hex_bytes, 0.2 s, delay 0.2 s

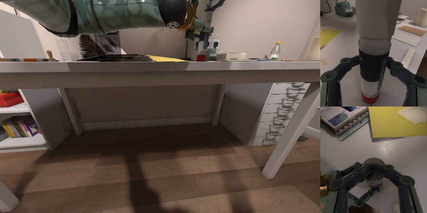R 155 -150 434, -49 57 65, 80 0 60, 0, tips 0 -6 95, 0 3 94. L 151 -81 433, 71 15 69, 70 0 -72, 24, tips 0 17 96, 0 -18 96. Head 39 23. Camera 753, 0 39 92, 100 0 0

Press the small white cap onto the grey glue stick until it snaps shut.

80F8038037BF8097A1DDE80079582880088C835800800800800800800E37800800800800800800800800
